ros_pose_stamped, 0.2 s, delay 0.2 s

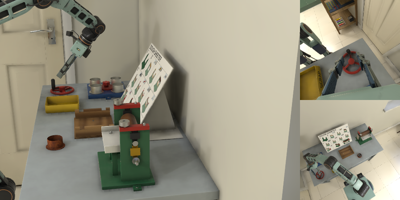R 392 399 97, -60 14 -79, 23 97 0, 48. Base. Camera 485 -1639 658, 15 93 -33, 99 -16 -1
pose: {position: {x: 0.3924, y: 0.3986, z: 0.0968}, orientation: {x: -0.108, y: -0.940, z: -0.036, w: 0.321}}
gripper: {position: 0.0480}
base: {forward: 0.0000, left: 0.0000, turn_left: 0.000}

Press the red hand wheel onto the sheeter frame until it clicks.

pose: {position: {x: 0.3897, y: 0.3967, z: 0.0872}, orientation: {x: -0.108, y: -0.941, z: -0.036, w: 0.320}}
